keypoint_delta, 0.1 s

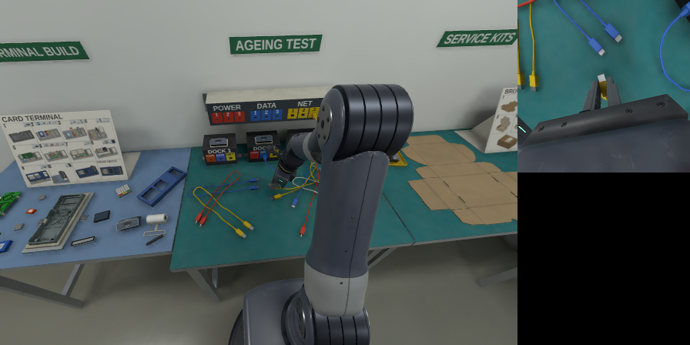R 57 598 490, -32 94 10, 30 0 95, 13. Base. Head -6 47. Camera 654, 0 73 68, 100 0 0

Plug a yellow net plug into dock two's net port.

R498500502508501533510501504 B500500500
